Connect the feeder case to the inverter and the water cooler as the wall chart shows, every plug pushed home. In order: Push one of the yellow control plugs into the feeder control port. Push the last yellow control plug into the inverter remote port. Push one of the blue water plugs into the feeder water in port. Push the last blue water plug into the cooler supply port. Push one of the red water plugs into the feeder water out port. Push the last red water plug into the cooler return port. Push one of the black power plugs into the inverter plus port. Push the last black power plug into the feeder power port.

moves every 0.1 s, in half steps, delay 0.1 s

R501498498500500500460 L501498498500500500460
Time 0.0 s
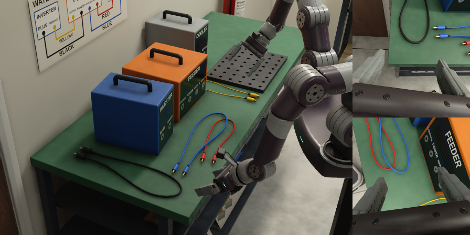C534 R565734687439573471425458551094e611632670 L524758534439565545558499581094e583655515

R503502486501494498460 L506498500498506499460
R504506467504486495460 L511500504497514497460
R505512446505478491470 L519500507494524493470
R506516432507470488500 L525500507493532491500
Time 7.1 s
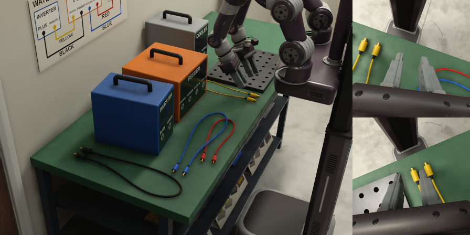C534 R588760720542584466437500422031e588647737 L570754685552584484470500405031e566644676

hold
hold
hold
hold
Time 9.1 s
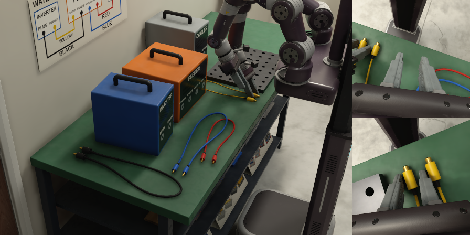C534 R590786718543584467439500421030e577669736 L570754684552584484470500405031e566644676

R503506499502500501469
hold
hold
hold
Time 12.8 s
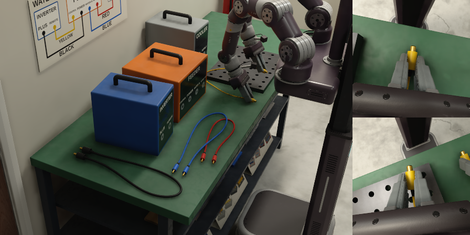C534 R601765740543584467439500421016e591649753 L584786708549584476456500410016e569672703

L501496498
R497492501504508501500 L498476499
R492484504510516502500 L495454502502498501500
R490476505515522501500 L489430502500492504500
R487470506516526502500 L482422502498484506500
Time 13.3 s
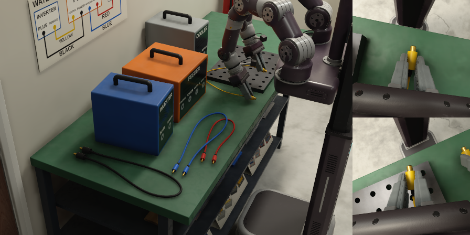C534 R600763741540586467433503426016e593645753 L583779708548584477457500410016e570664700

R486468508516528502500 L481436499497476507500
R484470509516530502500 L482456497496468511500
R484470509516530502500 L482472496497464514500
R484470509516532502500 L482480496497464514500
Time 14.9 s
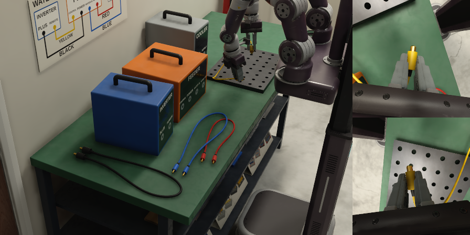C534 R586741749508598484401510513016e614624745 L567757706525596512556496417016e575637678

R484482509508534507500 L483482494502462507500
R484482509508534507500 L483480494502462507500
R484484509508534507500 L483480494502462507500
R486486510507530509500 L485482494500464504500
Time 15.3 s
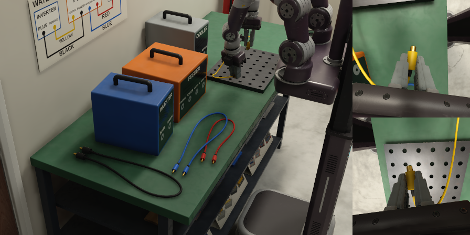C534 R582738752500599488407505537016e618622743 L563753705516597519577500436016e577633673

R492490505504520506500 L491490497501476503500
hold
L501498498
hold
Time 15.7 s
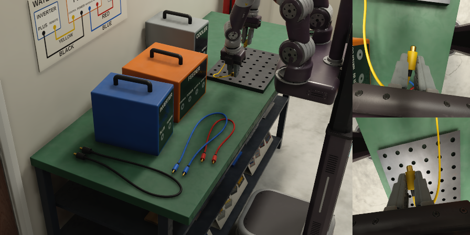C534 R581736753496599491412500548016e619621743 L561751704511597522585502447016e578632672

L503498499
R500496500501504503500 L501496498499494502500
R494494504502518505500 L493490495501480503500
R489490507504530508500 L485484494502468505500
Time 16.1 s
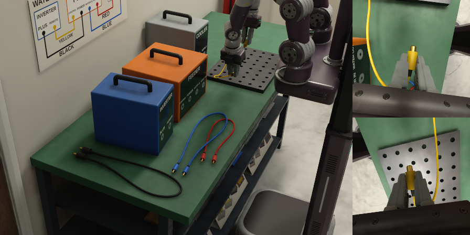C534 R580736753494599492415499553016e620621743 L560750704509597522588503453016e579632671

R484490509505534508500 L483480494504462506500
R484490509505534510500 L483480494504460506500
R484492509503534510500 L484482492505460504500
R486494510503534510500 L483482494505462504500
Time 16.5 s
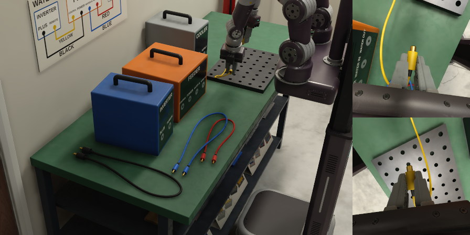C534 R577735755487599496429493570016e621620742 L557747703500597526597507476016e582629668

R486494510502532511500 L483480494505462504500
R486496510502532511500 L484480492505462504500
R486496510500534511500 L484480492505460504500
R486498510500534513500 L484482492505460504500
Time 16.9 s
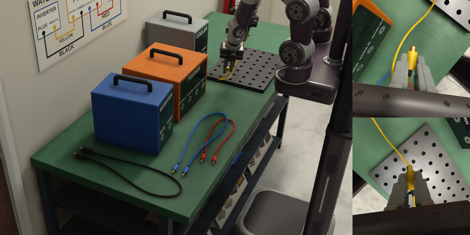C534 R573734757479598502448488585016e622620742 L553743702490595529599509504016e586626664

R486498510500532513500 L483482494507462505500
R486500510500532513500 L482480491507462505500
R484500509499532515500 L482480491507462505500
R486502508497532514500 L484480492507462503500
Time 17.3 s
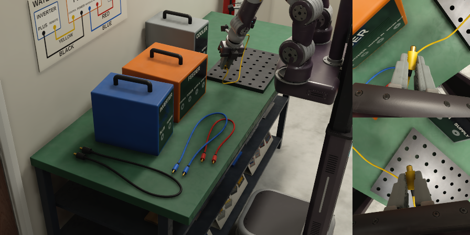C534 R569734760471595507474485595016e621620742 L549739700478593529593511535016e589625662

R486502510497532514500 L484480492509462503500
R486504510497532514500 L484480492509462503500
R484504509496532516500 L484480492509462503500
R486504510496532516500 L484480492509462503500
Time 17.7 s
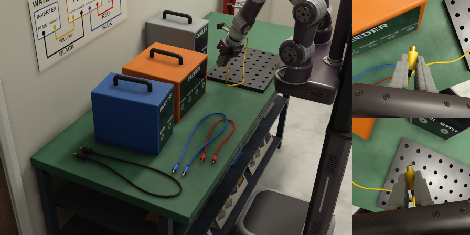C534 R566736762464592513499486599016e620622742 L545735698468591528579510560016e593624659

R488504508494532515500 L482480491509462505500
R488504508494530517500 L483480489509462505500
R486506510494530517500 L485480490511462504500
R486506510494530517500 L484480492511464504500
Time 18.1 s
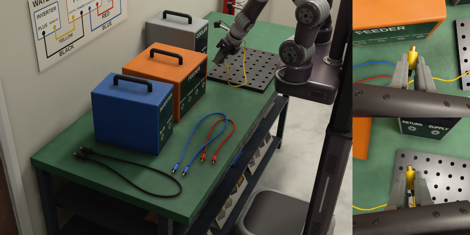C534 R563737764457588518522491597016e624628740 L541731697458587524559506580016e597624657

R486506510494530515500 L484482492511464504500
R488504508494526515500 L485482490511466504500e508498495
R491504507495520513500 L488484491509472505500e502494501
R494502504497514509500 L493490495505480504500
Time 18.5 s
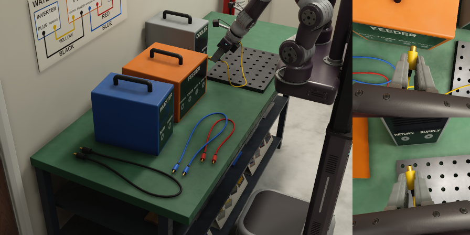C534 R560739766452585523540498592016e626633739 L538728695451585521540501592016e599623655

R497500501499508504500 L496494499
R500498500
hold
hold
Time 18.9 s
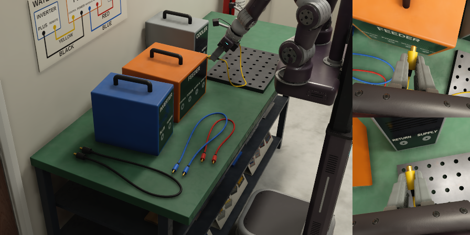C534 R559739767451584524544500590016e626634739 L537727695449584519534500594016e598623656

B500501500
B498508500
B495518500
B492529499
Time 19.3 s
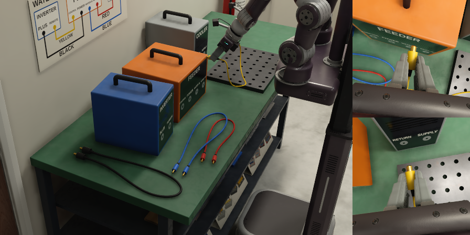C534 R559739766451584524544500590016e625634735 L537727694448584518535501594016e598623653

L500498487503500499500 B489539499
B487548499
B485556499
B483561499
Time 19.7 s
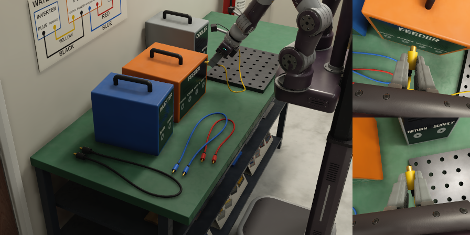C534 R556739747451584524544500590016e622633716 L533727675449584519535500594016e594623633

L501500498 B482564499
B481567499
B482567499
B482566499
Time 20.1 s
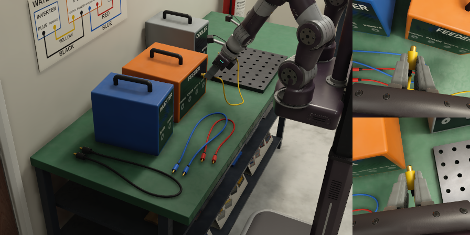C534 R551739720451584524545500590016e617634688 L528727648449584519535500594016e589623605

B483562499
B484557499
B487549499
B489540499
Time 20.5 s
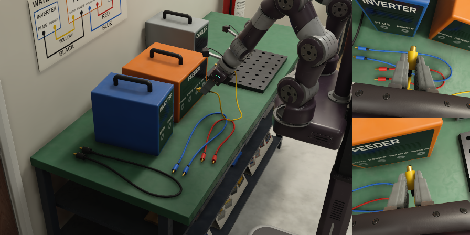C534 R546739694451584525545499589016e612634664 L523727622449584520535499594016e584623581

B492530499
B494520499
B497509500
hold
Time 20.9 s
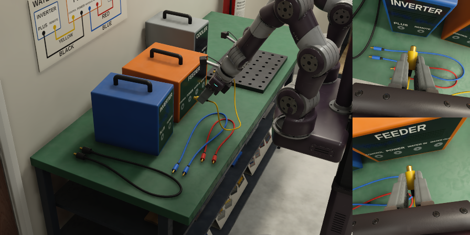C534 R544739682451584525545499589016e611634655 L521727611449584520536499593016e582623572

hold
hold
hold
hold
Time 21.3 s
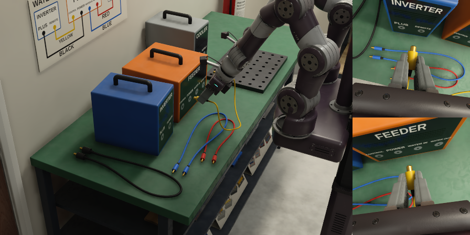C534 R544739683451584525545500589016e610634655 L521727612449584519535500594016e582623572

hold
hold
hold
R495512496 L497522509
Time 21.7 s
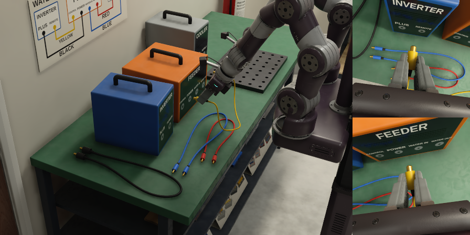C534 R544739683451584525545500589016e610634655 L521727611449584520535500593016e582623572

R487526489 L489548517e471532532
R480538484 L482570525500498500500
R478544483 L477584532
R475548482 L478590537
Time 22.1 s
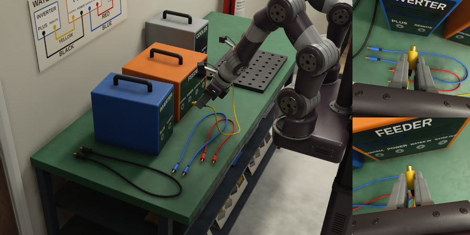C534 R541746680452584525545499589016e605639655 L518741617449584519534500594016e574633580

R473552479 L480590537
R472554477 L480592537500498500500
R472554477 L478590537
R475548480 L471576532
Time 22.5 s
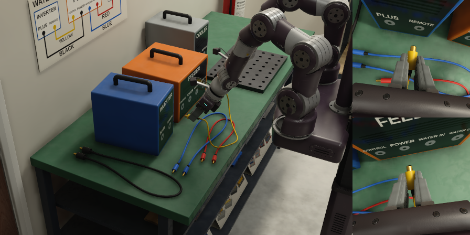C534 R536757677452584525545499589016e596649654 L513758624450585517534500594016e566650591

R478542483 L464560527501500503500
R484534486 L465536519
R488528487 L474518514
R495514492 L485504505
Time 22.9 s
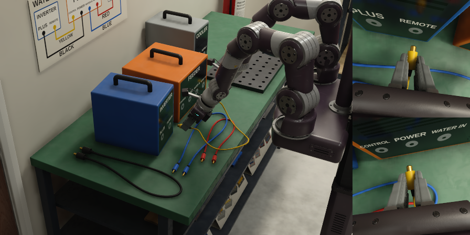C534 R531766674451584525545500589016e591656653 L505770629449584518533501594016e560660595

L496500500
hold
hold
L488502504502500501500
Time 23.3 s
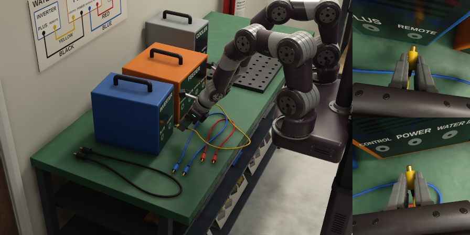C534 R530767673451584525545500589016e591657653 L505770629449584518533500594016e559661595

L476506508501500503500
L476504508
L485502505
L490498503
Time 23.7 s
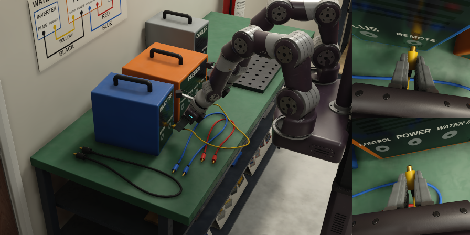C534 R530767673451584525545500589016e590657653 L500771631448583518533500594016e557663596

L492496504
L495498502
hold
hold
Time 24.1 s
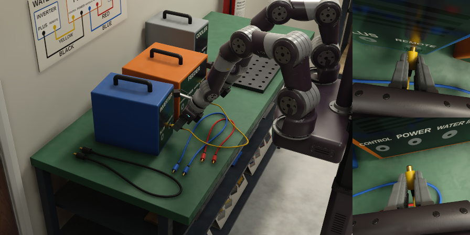C534 R531767673451584525545500589016e590657653 L499771631448583518533500594016e556663597

L492498504
L487498506
L485498507
L480498508
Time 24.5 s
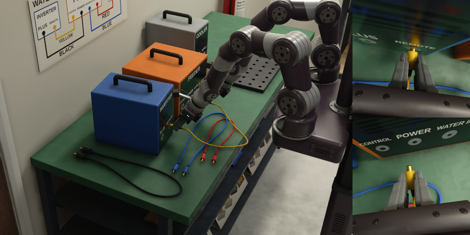C534 R531767673451584525545500589016e590657653 L498771631448584518533500594016e555663597

L478498509
L477498511
L482498508
hold
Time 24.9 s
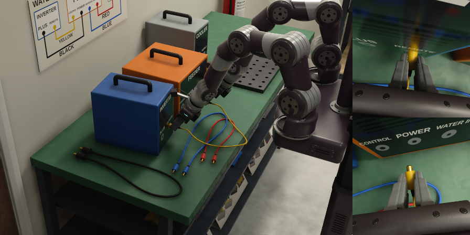C534 R531767673451584525545500589016e590657653 L497771632449584518534500594016e553663598

L490498505
L497498503
L502498501
L504498501
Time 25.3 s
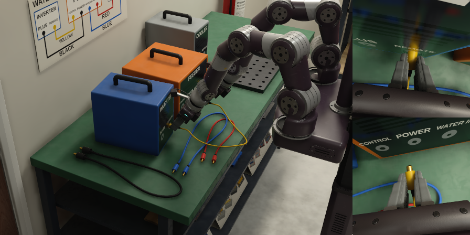C534 R530767673451584525545500589016e590657653 L497771632448584518533500594016e554663597

hold
hold
hold
hold
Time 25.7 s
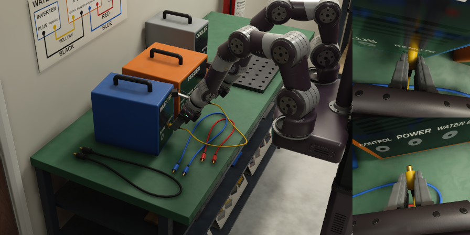C534 R530767673451584525545500589016e590657653 L497771632448583518533500594016e555663597

L504498500502500501518
hold
hold
L502498501
R489498477 L507490498
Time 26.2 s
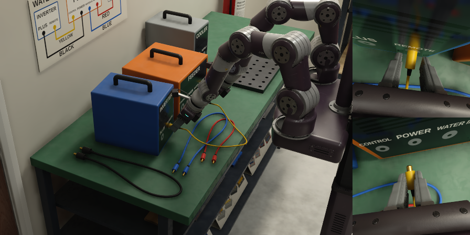C534 R530767673451584525545500589016e591657653 L498771632448583519533500594034e555663597

R470498438498500499500 L517478494
R453506431 L528460483
R443518468 L534446472
R452520502499498502500 L529442455
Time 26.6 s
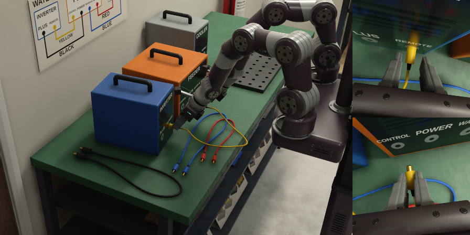C534 R523768664452584525545500589016e582659648 L502765630447583519533500594034e560656593

R477510511 L514448433
L502452415498500499500
L497454405
L496460413
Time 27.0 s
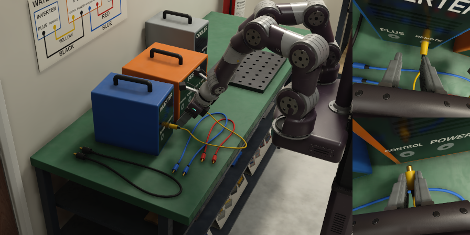C534 R518771665451584524544500590016e580661649 L504754616448583519534500594034e567648580

L497470433
L498480459
L501492481
L502498494
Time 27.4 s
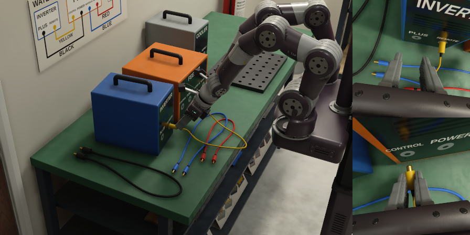C534 R518771665451584524545500590016e580661649 L503749604448583519534500594034e571645573

hold
hold
L503498499
R500498500
R495498502
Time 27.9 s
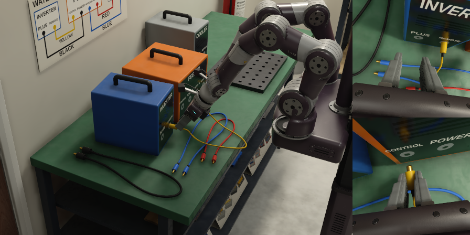C534 R518771665451584524545500590016e580661649 L503749603448583518533500594034e570645574

R487500506499500497500
R485500507
R485502507499502497500
R487498506
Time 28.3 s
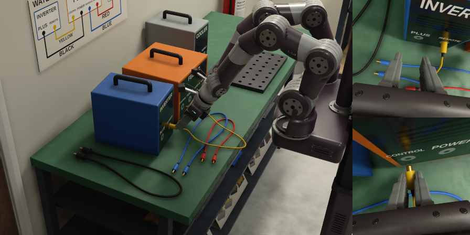C534 R515771666453585523545500590016e577661650 L503749603448583518533500594034e570645574

R490498505
R490496505
R489496507
hold
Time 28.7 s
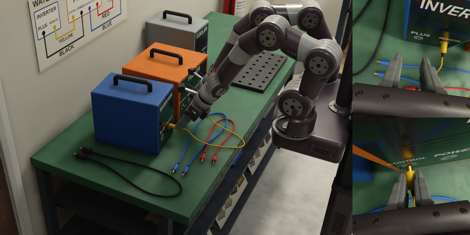C534 R513771667453585524545500589016e575662650 L503749603448583518533500594034e570645574

R496496500499498502500
hold
hold
R492496504501500503500
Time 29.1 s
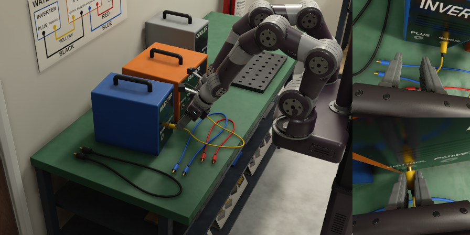C534 R513771668453585523545500589016e575662651 L503749603448583518533500594034e570645574

R487496506502500505500
R485496507
R482494508
R479494509
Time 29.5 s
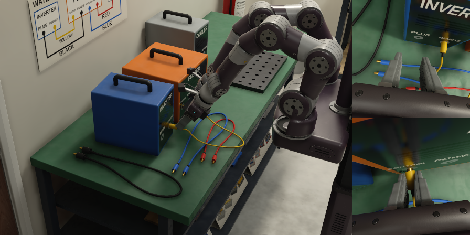C534 R512771668453585523545500589016e574662651 L503749603448583518533500594034e570645574

R477496511
hold
hold
R490494503
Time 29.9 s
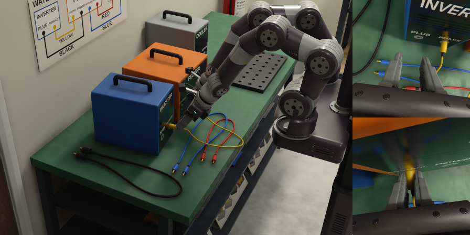C534 R511772669453585523545500589016e573663651 L504749603448583518533500594034e570645574

R498494499
R501494498
R503494497
R503494497
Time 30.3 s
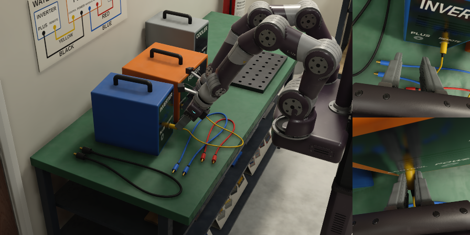C534 R511772669452585524545500589016e574663651 L503749603448583518533500594034e570645574

hold
hold
R503494497500500500518 L503498499500500500492
hold
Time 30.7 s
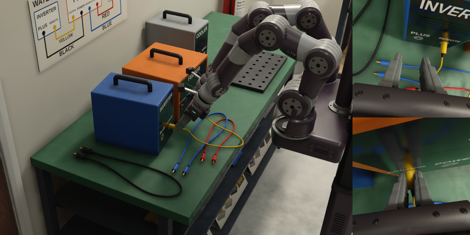C534 R511771669452584524545500589022e575662651 L503749603448583518533500594031e570645574

R505498498
hold
R504498500
R512484496
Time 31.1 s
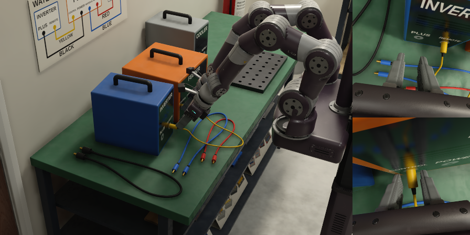C534 R511771668452584524545500589034e575662651 L503749603448583518533500594026e570645574

R523470489500498500500
R535460481500490496500
R541456475500482489500
R538468473499474485500
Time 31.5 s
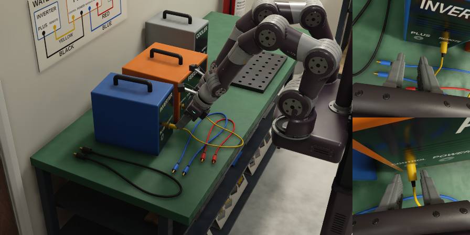C534 R516765665453585522541500591034e580654649 L503749603448583518533500594026e570645574

R528486476498468482500
R521496478498464482500
R521498478498464482500
R524496477497464484500
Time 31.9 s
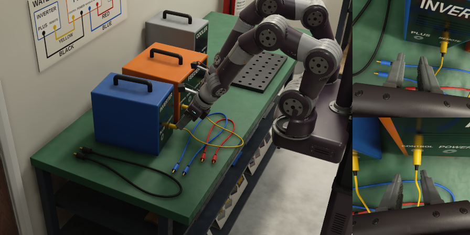C534 R521762660459591511519497598034e578648651 L503749603448583518533500594026e570645574

R524496477497464486500
R524496477495462490500
R522496476493462491500
R522496476492462493500 L505502498499492497500
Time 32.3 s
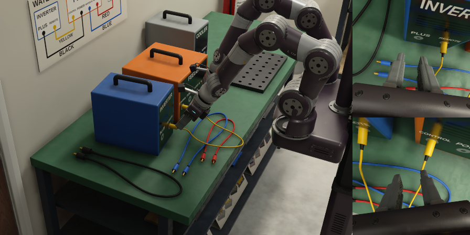C534 R525761655466594499492499600034e578645652 L503749603448583518533500594026e570645574

R522496476492462493500 L506508496498482493500
R522496476493462497500 L507514494497470490500
R522494474490462498500 L507516492498464489500
R525492473489462500500 L512516492498462489500
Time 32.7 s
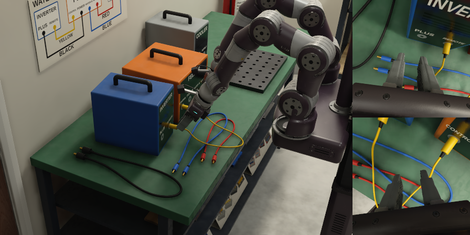C534 R530760649473595483462506592034e581645654 L504752602451587508515500599026e563641580

R526492471489462500500 L512516492498462489500
R524492469490462505500 L512516492500462489500
R526494469489464507500 L512516492501462492500
R527492467488464508500 L512516492500462494500
